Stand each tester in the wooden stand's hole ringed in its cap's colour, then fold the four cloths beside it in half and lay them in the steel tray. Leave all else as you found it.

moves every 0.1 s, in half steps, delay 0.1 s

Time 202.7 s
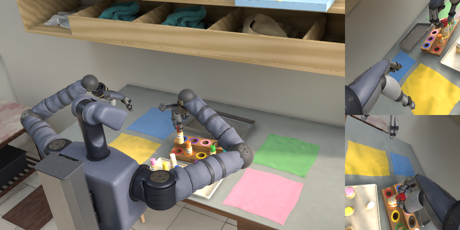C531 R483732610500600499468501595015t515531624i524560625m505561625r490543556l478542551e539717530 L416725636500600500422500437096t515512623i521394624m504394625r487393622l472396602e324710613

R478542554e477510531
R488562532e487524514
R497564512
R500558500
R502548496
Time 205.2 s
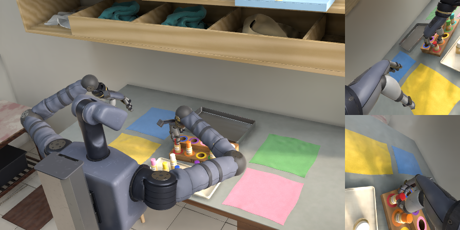C531 R479758621500600500468500595015t515531624i524560625m505561625r490543556l478542551e534730536 L416725636500600500422500437096t515512623i521394624m504394625r487393622l472396602e324710613

R501508498
R501508498
hold
R500500500
hold
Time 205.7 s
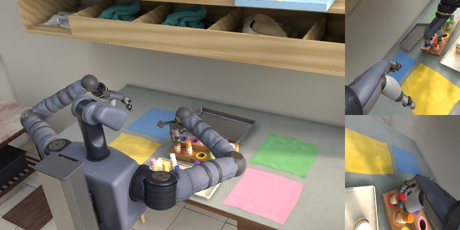C531 R479759621500600500468500595014t515531623i524560625m505561625r490543556l478542551e534730536 L416725636500600500422500437096t515512623i521394624m504394625r487393622l472396602e324710613

hold
hold
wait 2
Rt500507498i500497499m500496498
Rt500501500i500499500m500499500
Rt500499500i500501500m500501500
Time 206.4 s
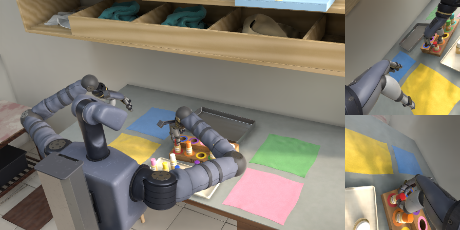C531 R479759621500600500468500595015t515530624i524560625m505561625r490543556l478542551e534730536 L416725636500600500422500437096t515512623i521394624m504394625r487393622l472396602e324710613

Rt500498500i500503500m500503500
Rt500497500i500504500m500504500
Rt500493500i500509500m500509500r500499502l500499501
Rt500491500i500510500m500510500r500498504l500498504
Rt500494500i500508500m501507500r501497505l501497504
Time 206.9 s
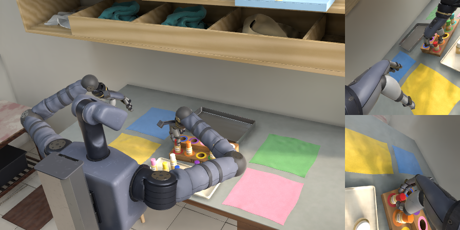C531 R479759621500600500468500595028t515525624i524567625m505568625r490542557l478541551e534730536 L416725636500600500422500437096t515512623i521394624m504394625r487393622l472396602e324710613

Rr500499506l501499505
hold
Rr500500504l500500502
Rl500500502
Rr500500502
Rl501500502
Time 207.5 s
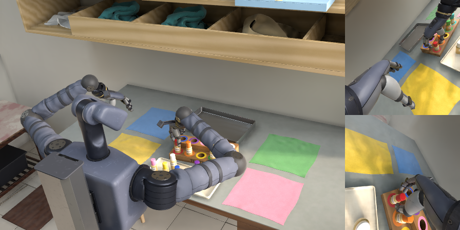C531 R479759621500600500468500595038t515520624i524573625m506573625r490540565l478539558e534730536 L416725636500600500422500437096t515512623i521394624m504394625r487393622l472396602e324710613

Rr500500501
R500498500
R500492500
R500482500
R500472500
R497462497
R496452489
